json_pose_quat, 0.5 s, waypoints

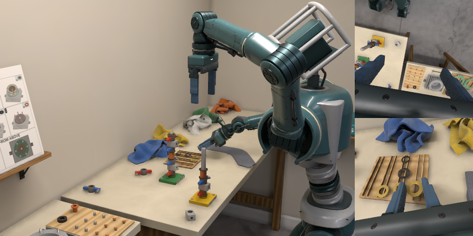R 586 -359 873, 78 26 -57, 31 -95 -1, 31. L 286 302 1308, 0 0 -100, 0 100 0, 110. Base. Camera -211 1429 1605, 44 -85 -29, -89 -46 0
{"right": {"position": [0.586, -0.359, 0.873], "rotation": [0.077, -0.875, -0.135, -0.459], "gripper": 0.031}, "left": {"position": [0.286, 0.302, 1.308], "rotation": [0.000, -0.001, 1.000, 0.000], "gripper": 0.110}, "base": [0.000, 0.000, 0.000]}

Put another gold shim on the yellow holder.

{"right": {"position": [0.520, -0.224, 0.977], "rotation": [0.204, -0.799, -0.384, -0.417], "gripper": 0.028}}
